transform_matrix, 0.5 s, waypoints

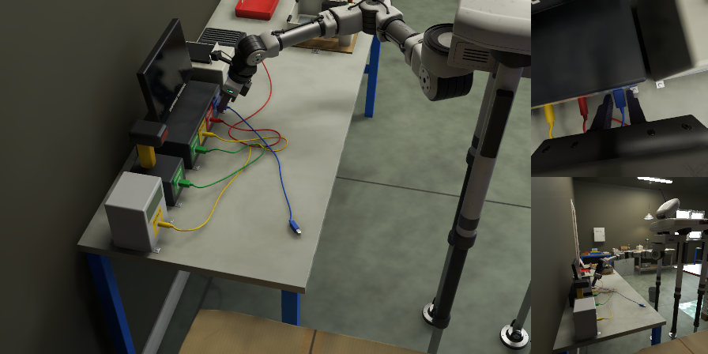R 853 -63 53, 43 3 -90, 5 -100 -1, 25. Base. Camera 203 1445 1314, 24 -68 -69, -95 -31 -2
matrix: 0.899 0.051 0.435 0.853 0.043 -0.999 0.027 -0.063 0.436 -0.006 -0.900 0.053; gripper: 0.025
base: 0.000 0.000 0.000

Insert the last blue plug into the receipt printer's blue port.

matrix: 0.902 0.068 0.427 0.839 0.060 -0.998 0.033 -0.062 0.428 -0.004 -0.904 0.073; gripper: 0.022
